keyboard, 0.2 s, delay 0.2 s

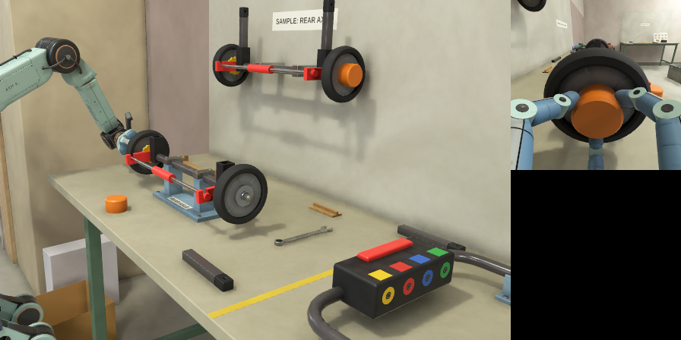R -339 320 1439, 60 1 -80, -69 51 -52, 47, tips 0 -29 145, 28 16 145, -30 17 145. Base. Camera 422, 1 25 97, 100 -2 0

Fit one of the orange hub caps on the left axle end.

> a6 w8 x15
